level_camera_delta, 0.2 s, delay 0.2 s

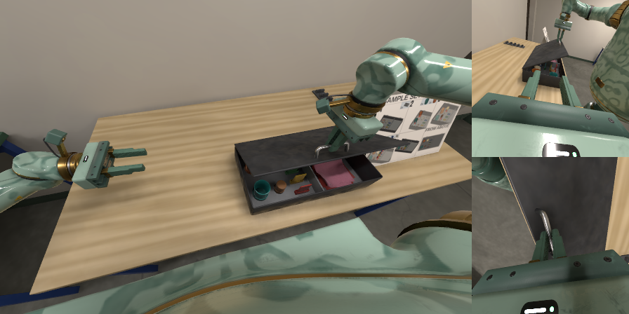R 277 351 286, 1 100 -3, -22 3 97, 10. L -248 339 228, 97 11 21, 22 -1 -98, 40. Base. Head -14 55. Camera 604, 0 82 57, 100 0 0

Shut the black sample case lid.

R507525477499500500497 L500500499500500500500 B500500500
